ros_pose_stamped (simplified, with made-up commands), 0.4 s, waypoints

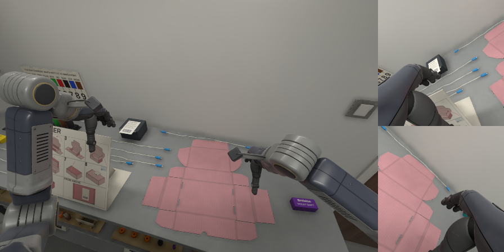R 472 -142 1085, 0 0 -100, 100 0 0, 96, tips 15 -12 123, 21 106 124, 4 106 125, -13 107 122, -28 104 102. L 487 337 1180, 0 0 -100, -100 0 0, 96, tips 15 12 123, 21 -106 124, 4 -106 125, -13 -107 122, -28 -104 102. Base. Head 7 38. Camera 119 12 1534, 78 10 -62, 13 -99 0
right_pose: {position: {x: 0.4720, y: -0.1417, z: 1.0853}, orientation: {x: -0.707, y: -0.707, z: 0.001, w: 0.000}}
right_gripper: {position: 0.0960}
right_thumb: {thumb_x: 0.0149, thumb_y: -0.0120, thumb_z: 0.1231}
right_index: {index_x: 0.0211, index_y: 0.1056, index_z: 0.1242}
right_middle: {middle_x: 0.0039, middle_y: 0.1063, middle_z: 0.1253}
right_ring: {ring_x: -0.0126, ring_y: 0.1067, ring_z: 0.1216}
right_little: {little_x: -0.0282, little_y: 0.1043, little_z: 0.1022}
left_pose: {position: {x: 0.4870, y: 0.3370, z: 1.1797}, orientation: {x: 0.707, y: -0.707, z: -0.001, w: 0.001}}
left_gripper: {position: 0.0960}
left_thumb: {thumb_x: 0.0151, thumb_y: 0.0121, thumb_z: 0.1231}
left_index: {index_x: 0.0211, index_y: -0.1057, index_z: 0.1242}
left_middle: {middle_x: 0.0040, middle_y: -0.1062, middle_z: 0.1253}
left_ring: {ring_x: -0.0125, ring_y: -0.1069, ring_z: 0.1215}
left_little: {little_x: -0.0281, little_y: -0.1044, little_z: 0.1022}
base: {forward: 0.0000, left: 0.0000, turn_left: 0.000}
head: {pan: 0.130, tilt: 0.660}

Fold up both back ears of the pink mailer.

right_pose: {position: {x: 0.4725, y: -0.1418, z: 1.0851}, orientation: {x: -0.707, y: -0.707, z: 0.001, w: 0.000}}
left_pose: {position: {x: 0.4876, y: 0.3370, z: 1.1795}, orientation: {x: 0.707, y: -0.707, z: 0.000, w: 0.001}}
left_gripper: {position: 0.0869}
left_index: {index_x: 0.0171, index_y: -0.1057, index_z: 0.1242}
left_middle: {middle_x: 0.0040, middle_y: -0.0632, middle_z: 0.1133}
left_ring: {ring_x: -0.0125, ring_y: -0.0739, ring_z: 0.1195}
left_little: {little_x: -0.0271, little_y: -0.0864, little_z: 0.1092}
base: {forward: -0.0003, left: 0.0002, turn_left: 0.000}
